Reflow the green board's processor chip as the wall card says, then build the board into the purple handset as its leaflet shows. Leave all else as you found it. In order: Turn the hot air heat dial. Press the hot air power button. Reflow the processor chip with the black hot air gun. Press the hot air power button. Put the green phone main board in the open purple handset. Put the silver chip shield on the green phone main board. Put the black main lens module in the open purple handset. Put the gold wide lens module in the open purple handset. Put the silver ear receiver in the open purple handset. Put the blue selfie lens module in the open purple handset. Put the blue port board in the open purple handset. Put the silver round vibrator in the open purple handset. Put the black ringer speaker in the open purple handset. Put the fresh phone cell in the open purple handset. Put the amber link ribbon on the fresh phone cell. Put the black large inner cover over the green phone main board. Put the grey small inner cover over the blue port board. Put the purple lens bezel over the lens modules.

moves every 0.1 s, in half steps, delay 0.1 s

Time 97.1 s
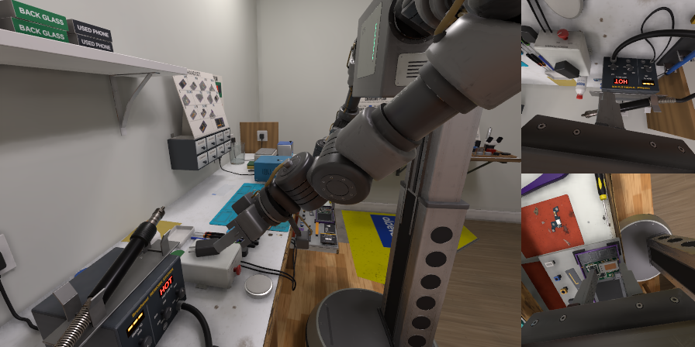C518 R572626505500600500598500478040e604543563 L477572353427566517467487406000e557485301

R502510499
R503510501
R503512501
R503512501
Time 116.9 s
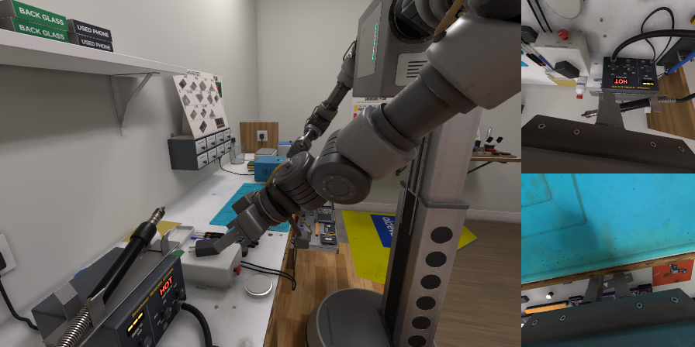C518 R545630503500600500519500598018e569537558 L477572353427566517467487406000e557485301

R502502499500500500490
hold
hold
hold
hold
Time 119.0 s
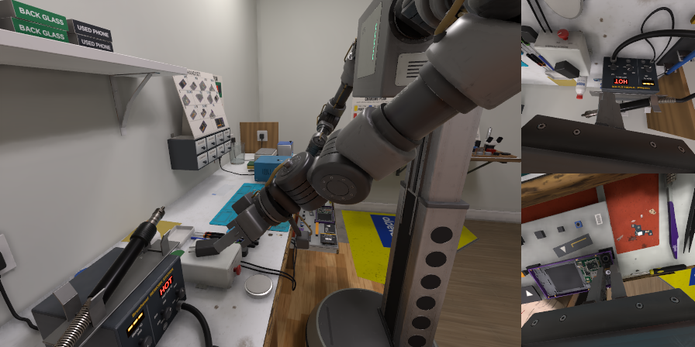C518 R569627513501600500522500598010e586534572 L477572353427566517467487406000e557485301

hold
hold
hold
R500510500
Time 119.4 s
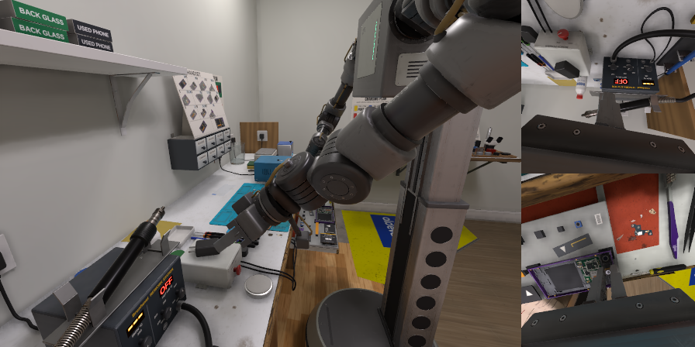C518 R569627513501600500522500598010e586534572 L477572353427566516467487406000e557485301

R500516500499500503500
R500518500
R501514502500500500500
hold
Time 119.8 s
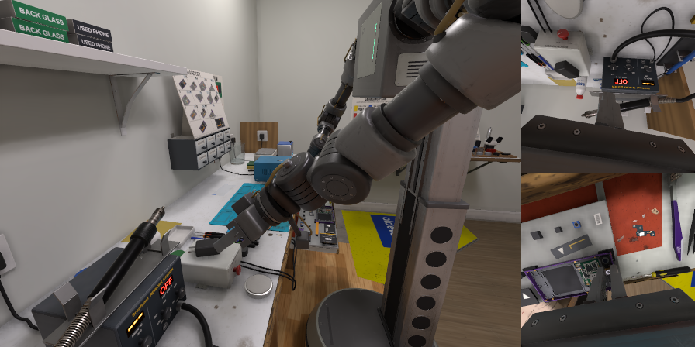C518 R569629513500600500522500598010e586534572 L477572353427566517467487406000e557485301

hold
hold
R500502500500500500505
hold
hold
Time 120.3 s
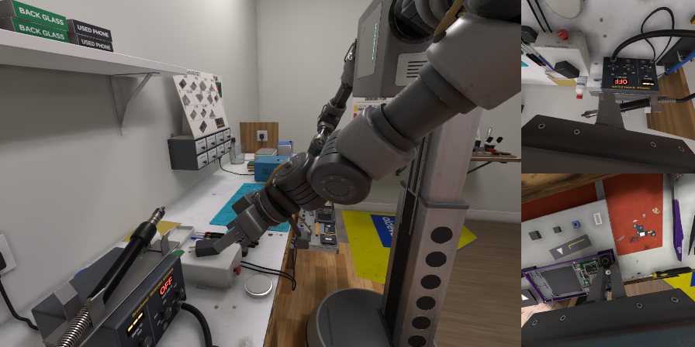C518 R569629513500600500522500598013e586534572 L477572353427566517467487406000e557485301

hold
hold
R500498500
R500494500
R500488500
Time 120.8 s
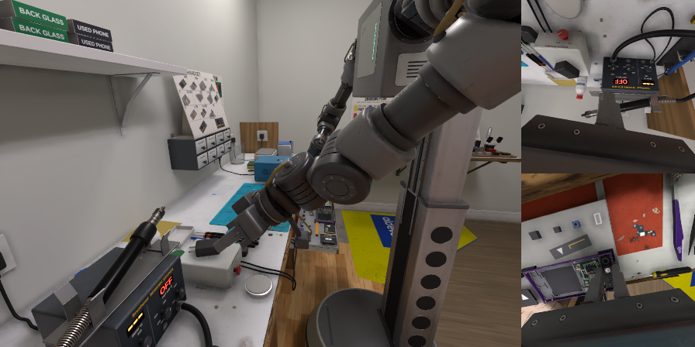C518 R569629513500600500522500598015e586534572 L477572353427566517467487406000e557485301

R500486500
hold
R500498500
hold
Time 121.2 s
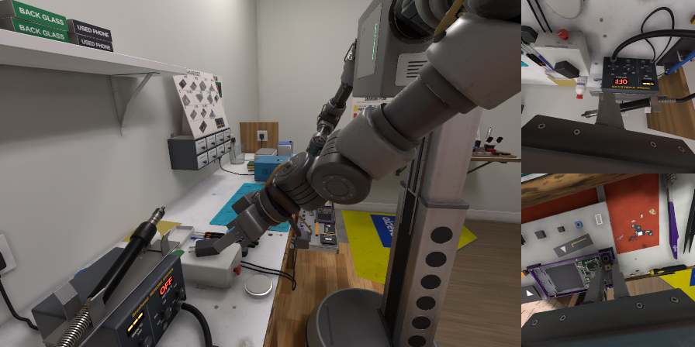C518 R569626513500600500522500598015e586534573 L477572353427566517467487406000e557485301

hold
hold
R500506500500500500485
R500508500
R499510498
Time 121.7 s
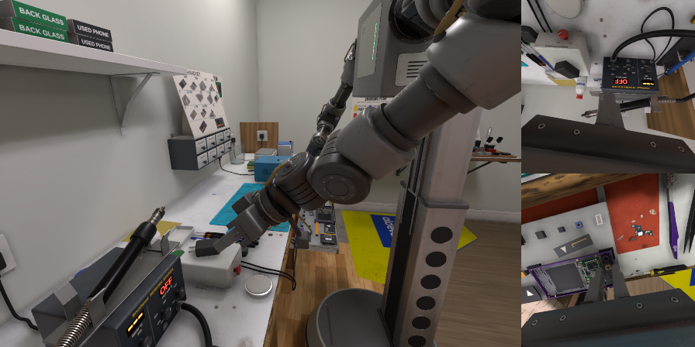C518 R569627513500600500522500598004e586534572 L477572353427566517467487406000e557485301

R499510498
R500512500
R502512499
R502512499
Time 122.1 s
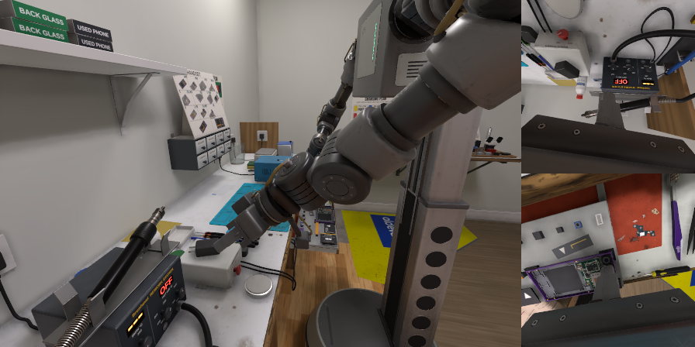C518 R569629513500600500522500598000e586534572 L477572353427566517467487406000e557485301

R500512500
R501512502
R500514500
R500518500
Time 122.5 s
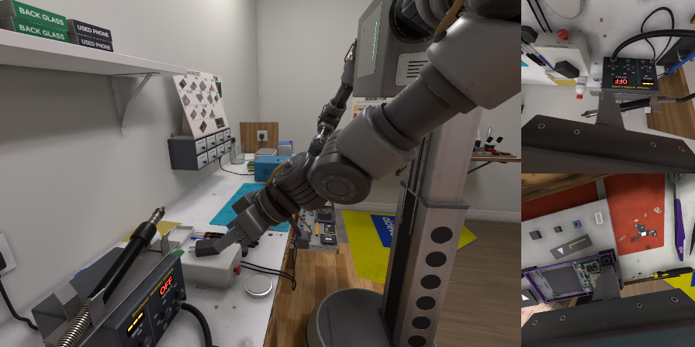C518 R569630512500600500522500598000e586535571 L477572352427566517467487406000e557485301

R500520500
R500520500500500500500
R500518500
R500510500
R498498501
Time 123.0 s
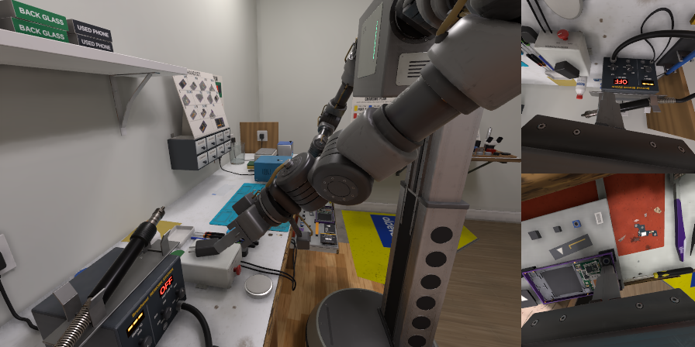C518 R569630512500600500521500598000e586535571 L477573352427566517467487406000e556485301

R498490501
R498484501
R502488499
hold
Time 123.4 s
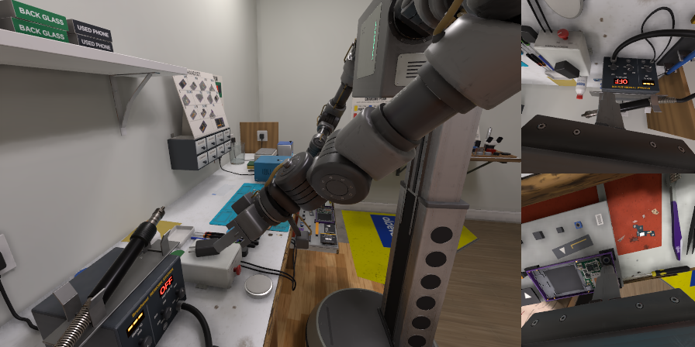C518 R569627512500600500521500598000e586534572 L477572353427566516467487406000e557485301

hold
hold
R489496506500500500516
R476492510
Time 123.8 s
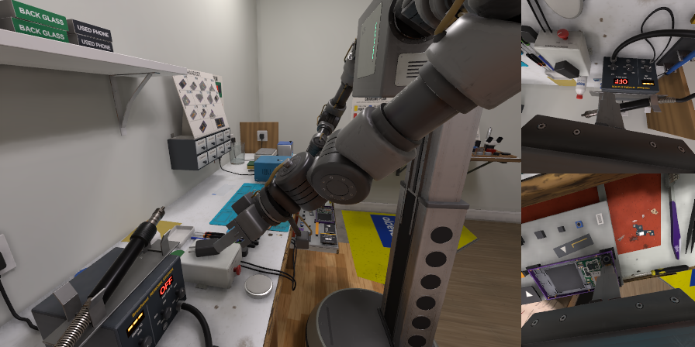C518 R568627513500600500521500598000e586534572 L477572353427566516467487406000e557485301

R455492516
R443496520
R448498520
R467502514
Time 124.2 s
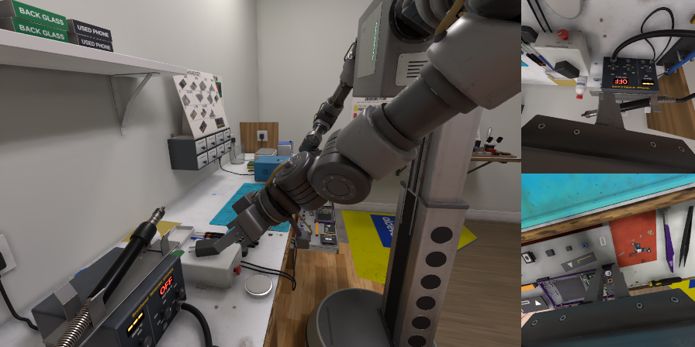C518 R558625516500600500521500598016e581532573 L477572353427566516467487406000e557485301

R484504508
hold
hold
hold
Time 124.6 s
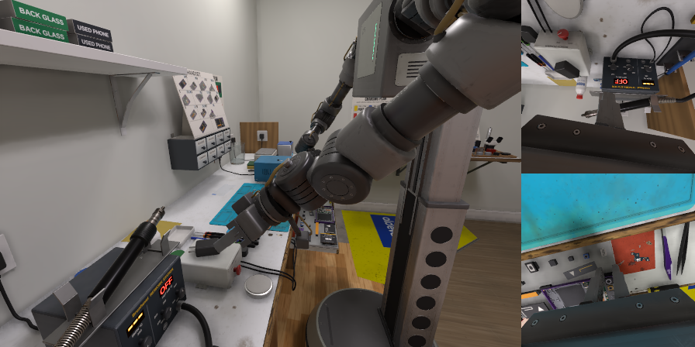C518 R556625517500600500521500598016e580532573 L477572353427566517467487406000e557485301

hold
hold
hold
R486504503500502500500
R472506505
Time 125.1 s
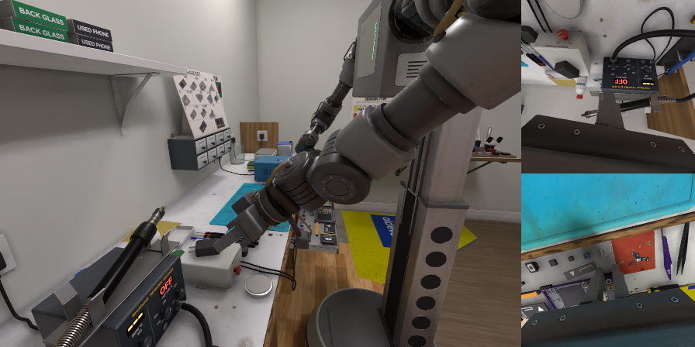C518 R556626518500600500522500598016e579532572 L477572353427566517467487406000e557485301

R466510505500502500500
R472514504500502500500
R480518503
R487518505500502500500
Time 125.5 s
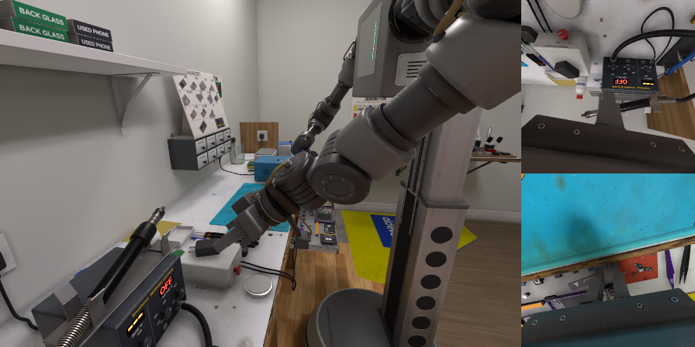C518 R550628518500600500523500597016e576532571 L477572353427566516467487406000e557485301

R494516502
R496512501
hold
R500504500
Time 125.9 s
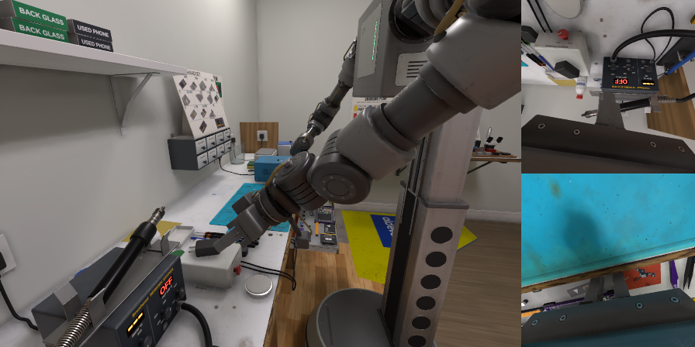C518 R549630519500600500524500597016e576533570 L477572353427566516467487406000e557485301

hold
hold
R500502500500500500492
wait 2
R500502500500500500497
